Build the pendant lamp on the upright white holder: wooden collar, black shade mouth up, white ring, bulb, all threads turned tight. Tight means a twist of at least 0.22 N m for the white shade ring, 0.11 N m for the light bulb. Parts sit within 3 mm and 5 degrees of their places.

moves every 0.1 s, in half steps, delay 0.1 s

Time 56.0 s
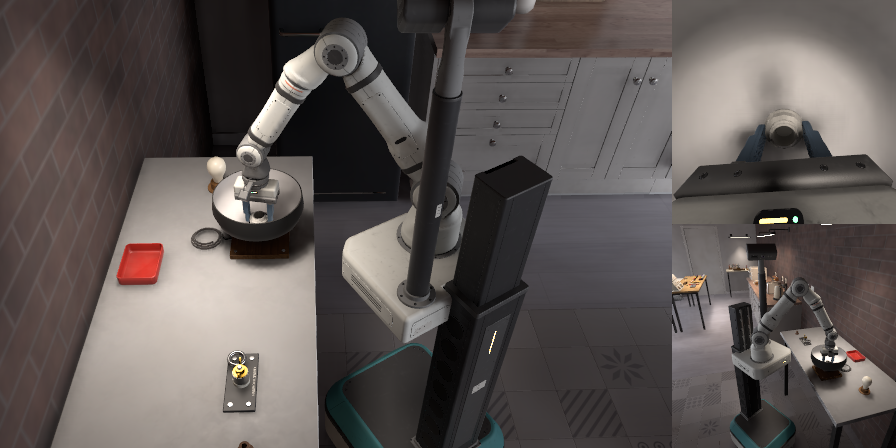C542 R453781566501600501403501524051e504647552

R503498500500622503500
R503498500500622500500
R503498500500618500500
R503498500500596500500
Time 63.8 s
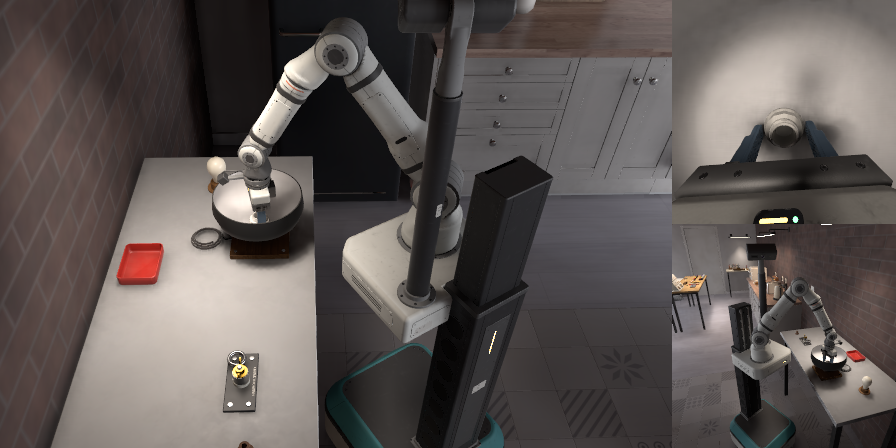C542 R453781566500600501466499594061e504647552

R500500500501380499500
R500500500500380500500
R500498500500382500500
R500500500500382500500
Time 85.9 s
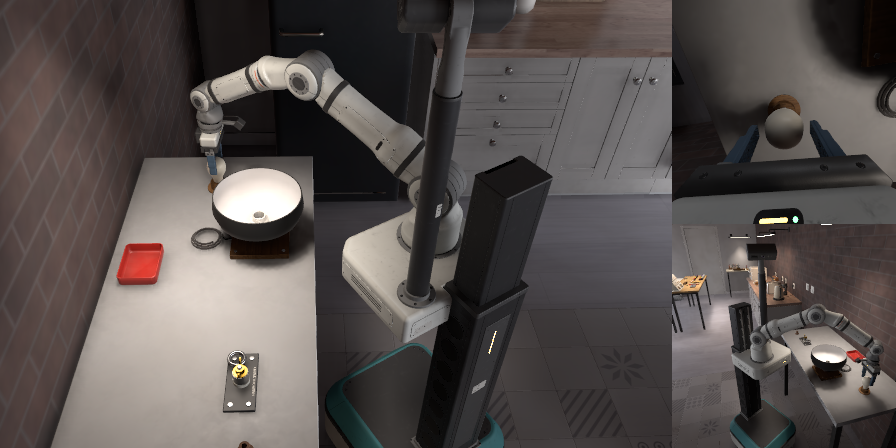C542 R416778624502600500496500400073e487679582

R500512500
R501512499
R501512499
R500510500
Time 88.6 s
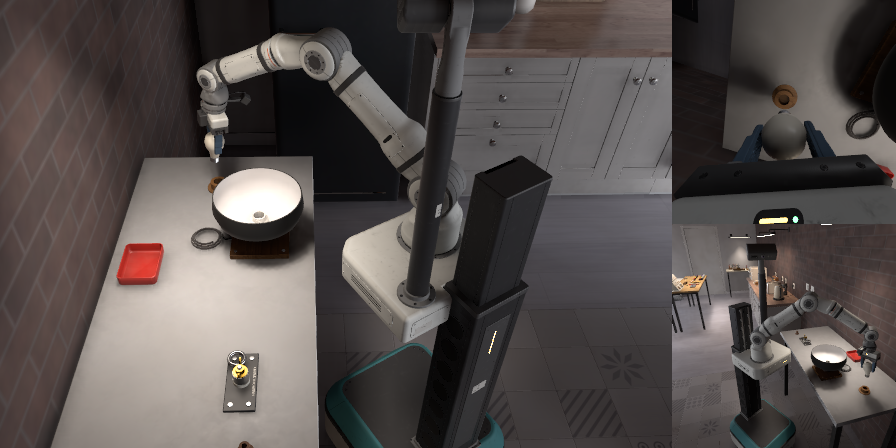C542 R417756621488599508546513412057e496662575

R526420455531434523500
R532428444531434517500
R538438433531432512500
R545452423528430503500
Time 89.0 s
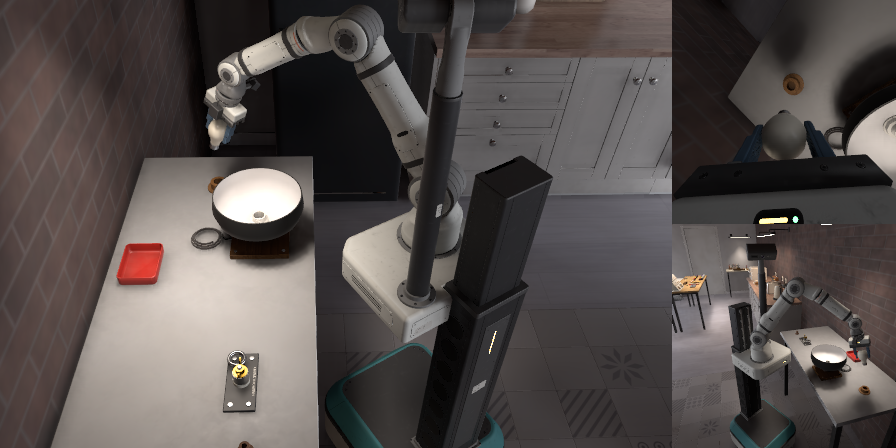C542 R422742612469594517574535442057e512644564

R552462416524430493500
R556478412519430482500
R559492412514430475500
R559508412508432468500
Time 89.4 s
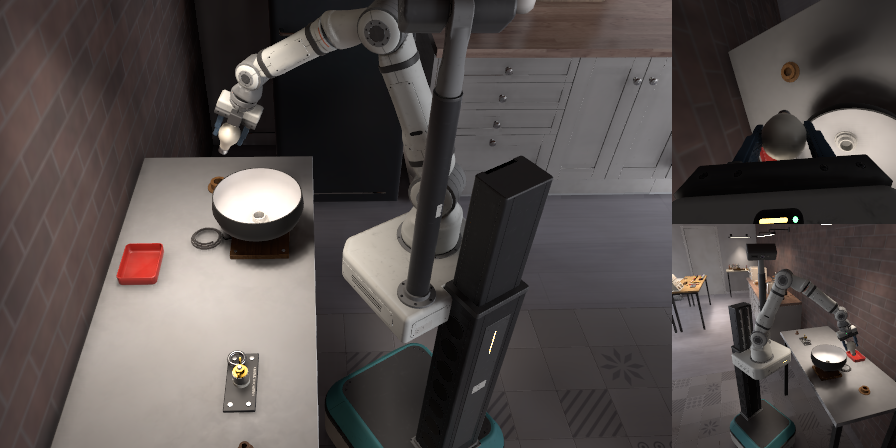C542 R432734596463592516592538490057e527634553

R559522415503432463500
R555538422501432460500
R550550429498432463500
R545562437498434469500
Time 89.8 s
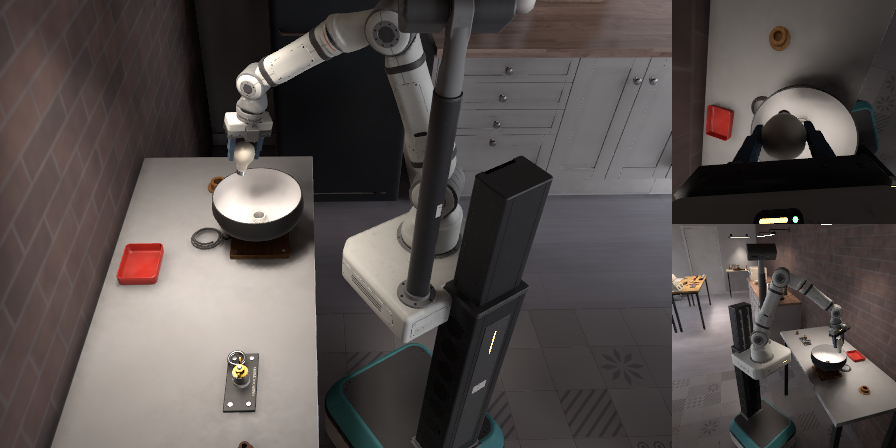C542 R445739577484599505590513542057e530632549

R537570450498436475500
R526570464499442482500
R517564478500450489500
R510550487500462494500
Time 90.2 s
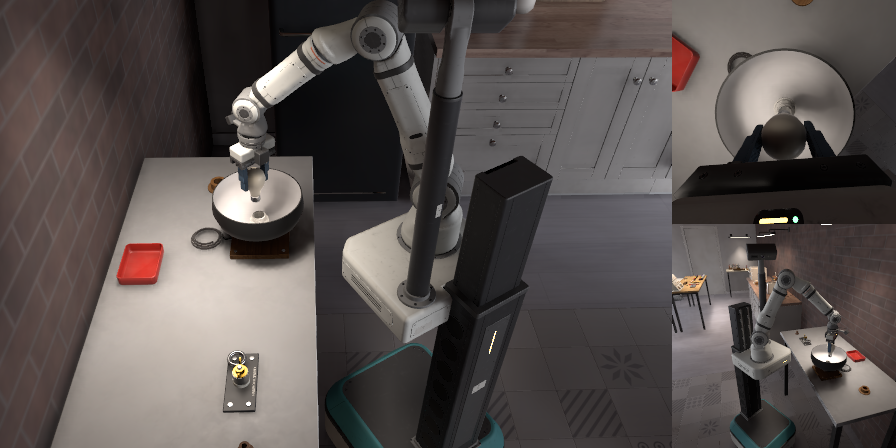C542 R452753568499600500565500576057e523635548

R506534494501474499500
R503518497500486500500
hold
R500500500
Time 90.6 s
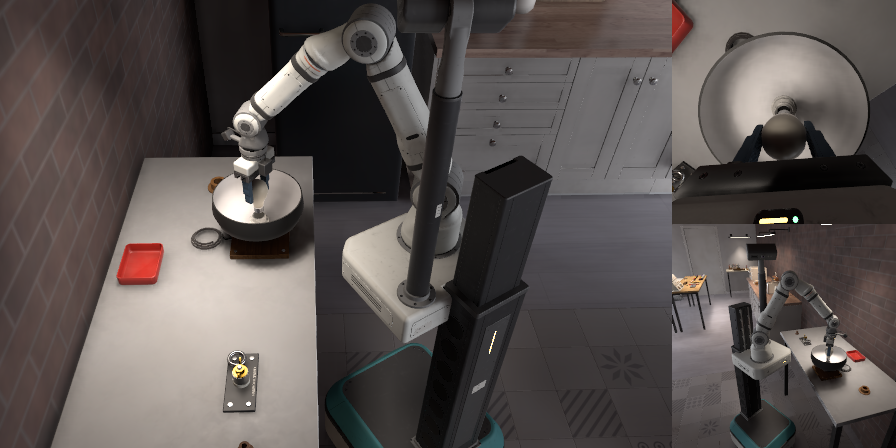C542 R453759566501600500552499585057e518637549

hold
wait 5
R500500500
R500504500
R500506500
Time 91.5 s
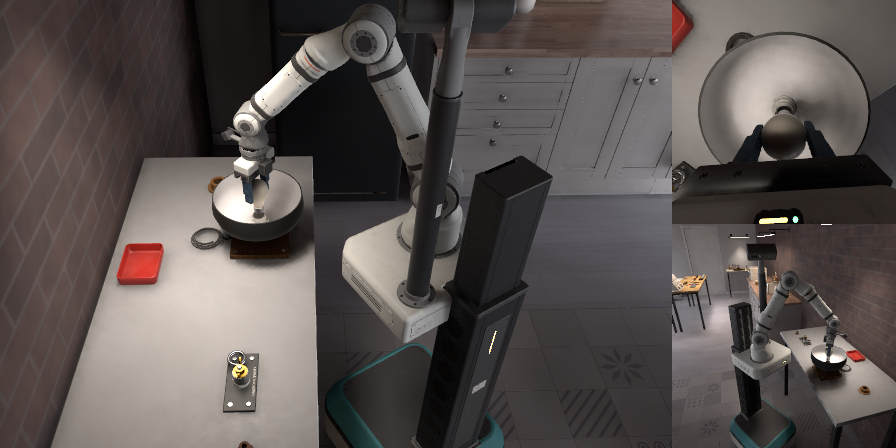C542 R453759566501600500552500585057e518637549

R501510499
R501510499
R501510499
R500510500
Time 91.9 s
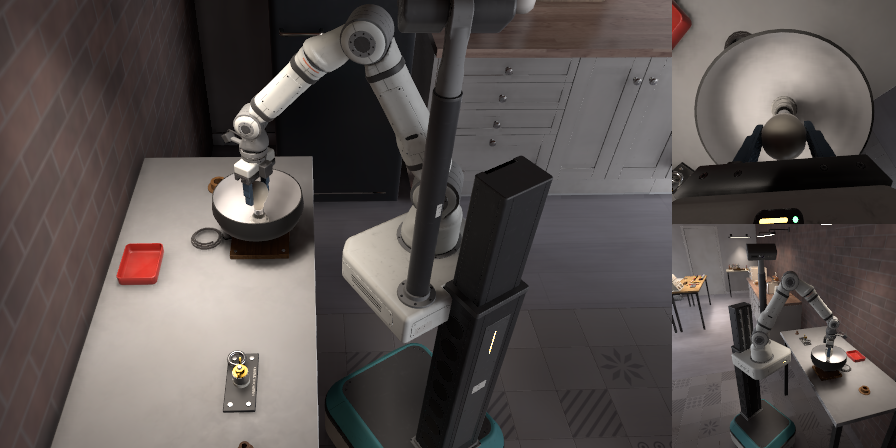C542 R453761566501600500552500585057e517638549

R500510500
R500510500
R500510500
R500510500
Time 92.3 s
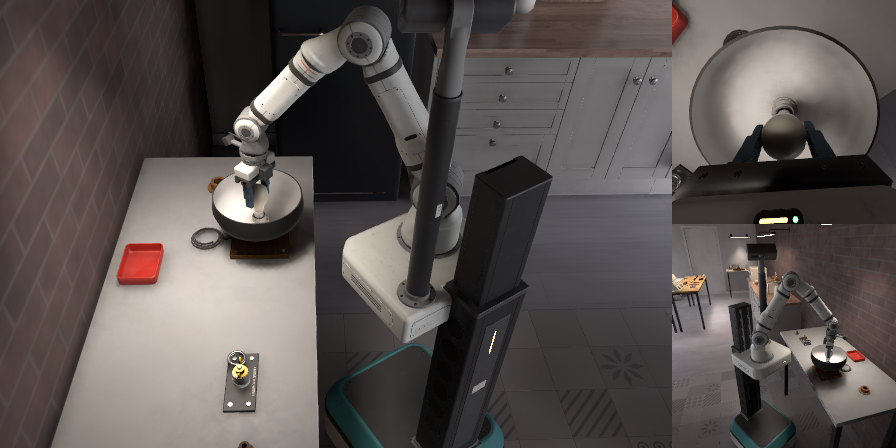C542 R453763566501600500552500585057e516639549

R501510501
R501510501
R500500500
hold
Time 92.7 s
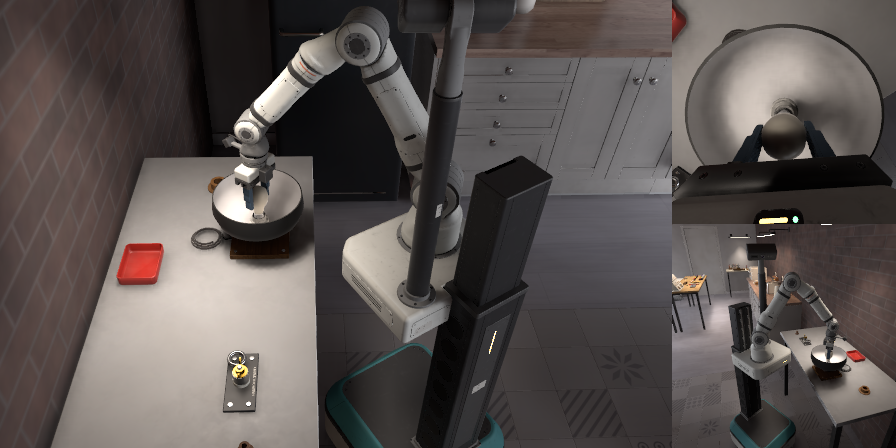C542 R453764566501600500552500585057e515639550

hold
hold
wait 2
R503500500500520500500
R503500500500544500500
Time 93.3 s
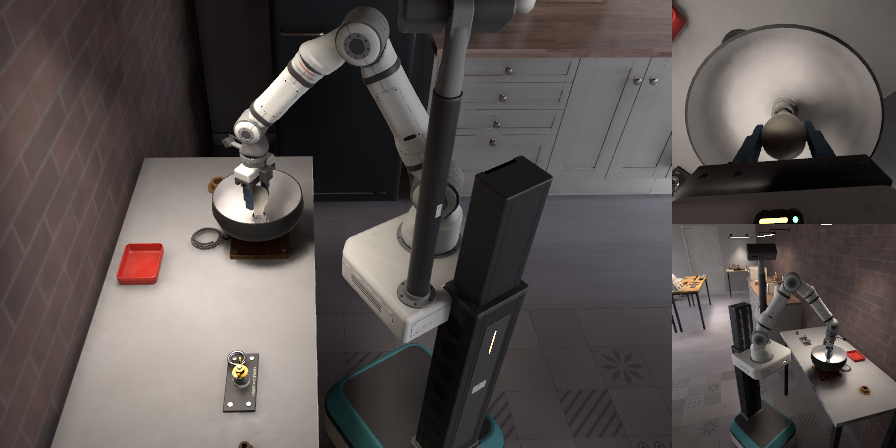C542 R453764566501600500552500585057e515639550

R503500500500578500500
R503500500500602500500
R503500500500616500500
R503500500500620500500
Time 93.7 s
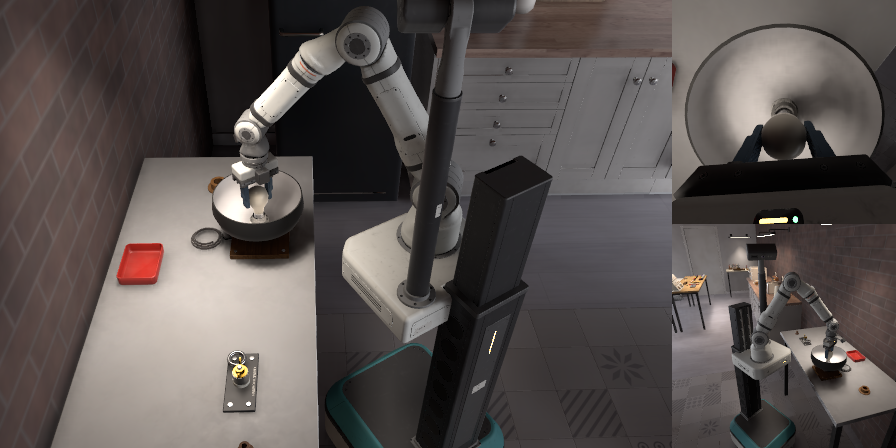C542 R453764566500600500585499552057e515639550

R503500500500620500500
R503502500499620499500
R503502500497620500500
R503502500499622501500
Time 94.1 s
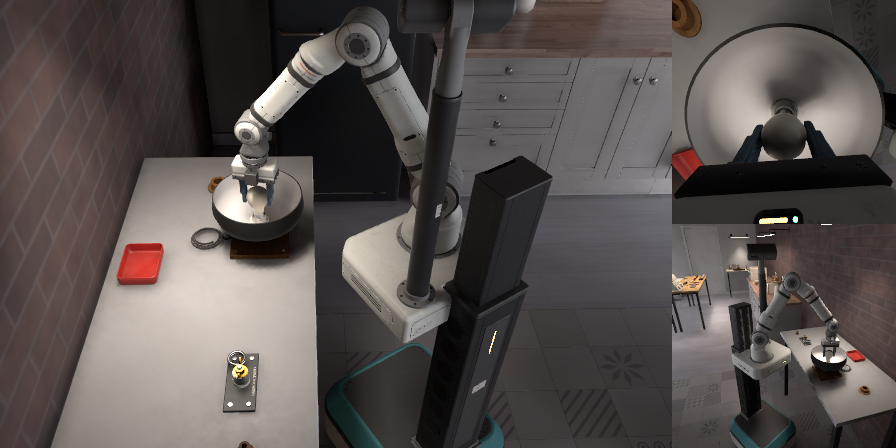C542 R453765566501600501596500472057e515639550

R503500500500620500500
R504500501499620499500
R503500500499620499500
R503500500499620499500
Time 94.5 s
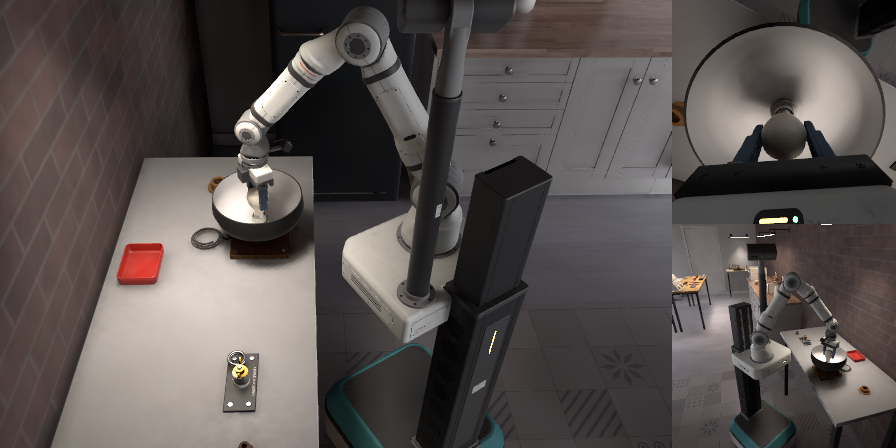C542 R453765566500600500544500410057e515639550

R503500500499620499500
R503500500499620499500
R503500500497620500500
R503500500499620501500
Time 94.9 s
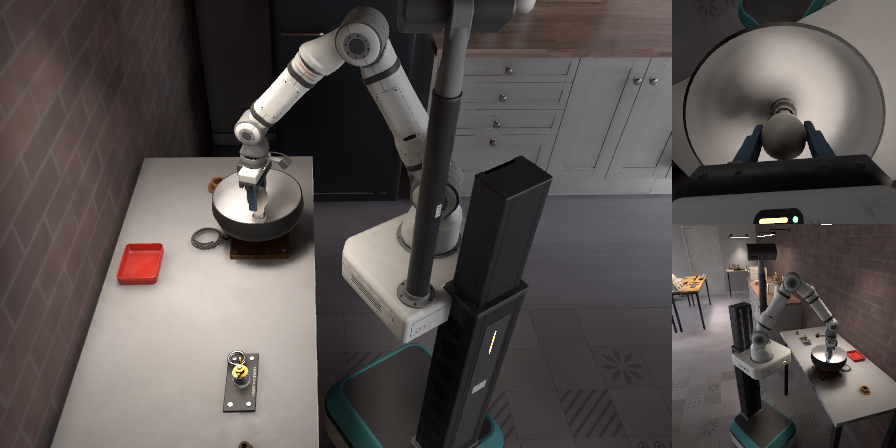C542 R453765566501600501463501407057e515639550

R503500500499620501500
R504500501499620501500
R504500501497620500500
R504500501499620501500
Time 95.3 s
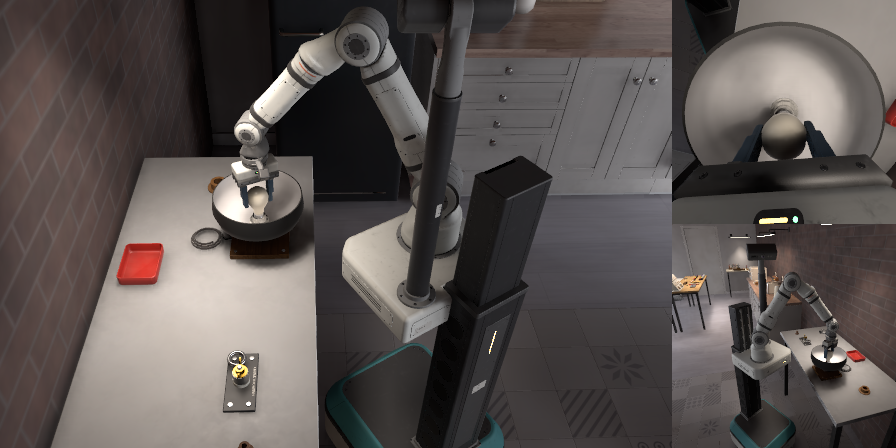C542 R453765566501600501406501465057e515639550

R504500501499620501500
R504500501499620501500
R504500501499620501500
R504500501500620500500
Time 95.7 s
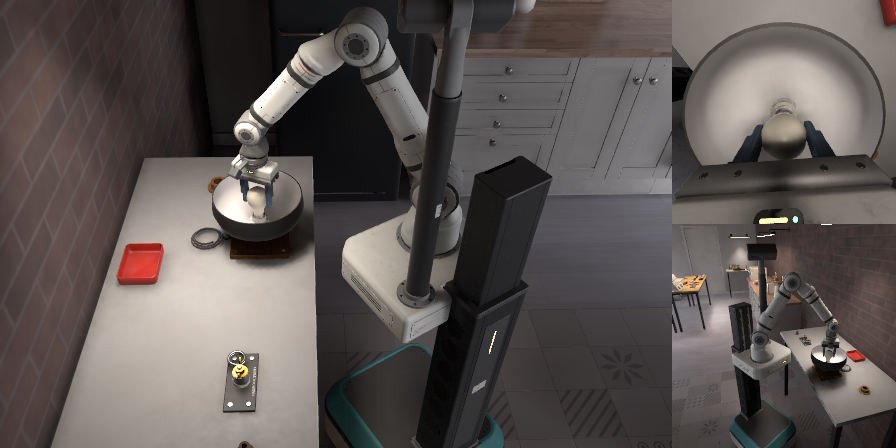C542 R453765566501600500411501545057e515639550

R504500501500620500500
R504500501500616500500
R504500501500594500500
R504500501501562499510
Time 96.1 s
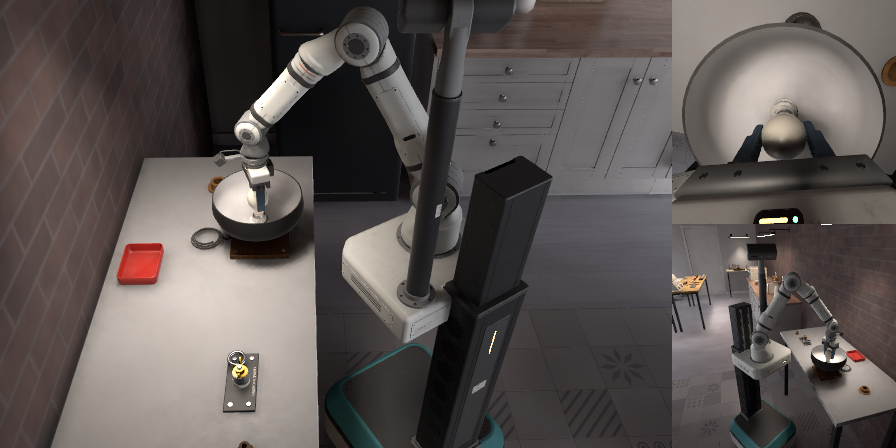C542 R453765566500600500464500593057e515639550

R504500501501514499500
R504500501500470500500
R504500501500428500500
R500500500501398499500
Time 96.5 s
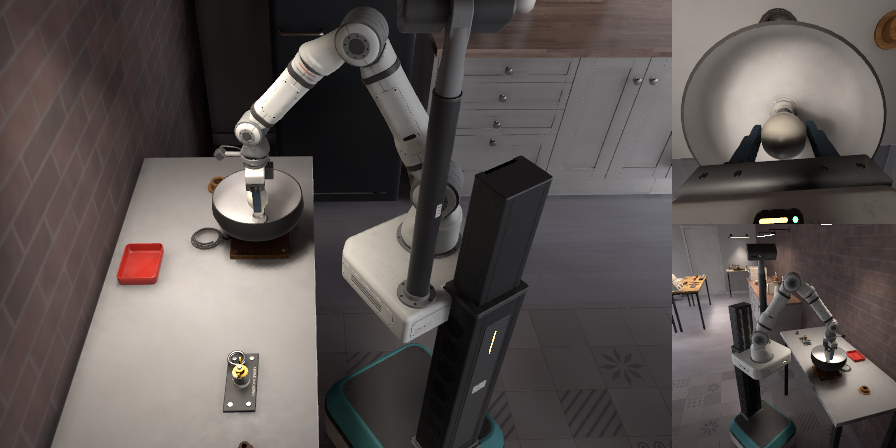C542 R453765566500600500494500600063e515639550

R500500500501384499500
R500500500500382500500
R500498500500382500500
R500498500500380500500
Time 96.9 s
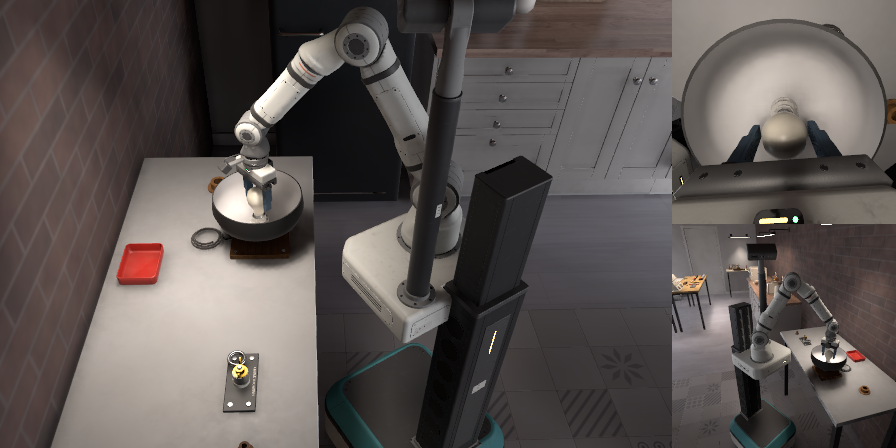C542 R453765567501600500425500566067e515639550

R500500500500380500500
R500500500500380500500
R500500500500380500500
R500500500500380500500
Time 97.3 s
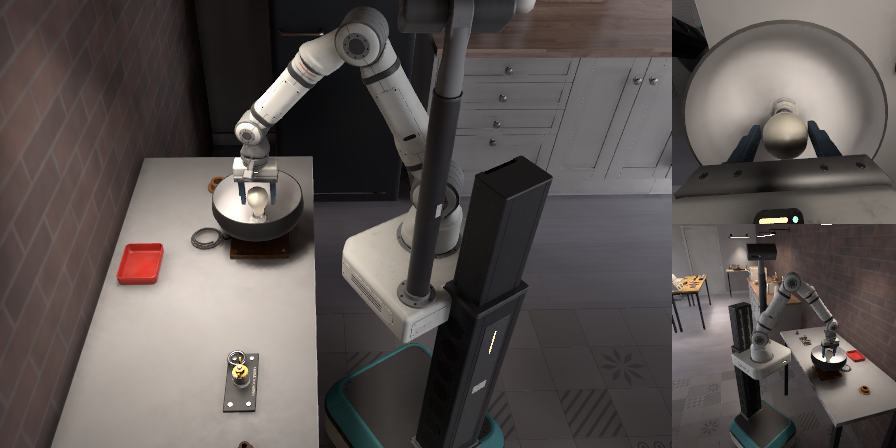C542 R453765567501600500401501488067e515639550

R500500500500382500500
R500500500501382501500
R500500500501382501500
R501498499500380500500
